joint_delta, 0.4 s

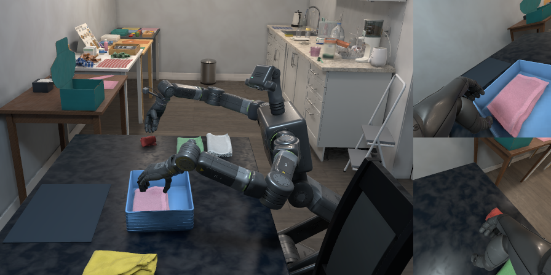R joints 110 41 -79 78 75 -90 102, 665 -242 900, 8 50 -86, 50 -77 -40, 51, tips 15 14 124, 21 80 126, 4 80 125, -12 80 121, -28 82 109. L joints 94 74 -59 84 104 -66 -5, 582 419 932, 9 -29 -95, -95 26 -17, 52, tips 15 -14 124, 21 -80 125, 4 -80 125, -13 -80 121, -28 -82 109. Torso joints 133. Base. Camera 458 1698 1632, -4 -93 -37, -100 3 2

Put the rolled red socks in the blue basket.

R498543498417521503496499t500501500i500500500m500500500r500500500l500500500 L503500501500500497501501t500500500i500501500m500500500r500500500l500500500 T499 B500500500
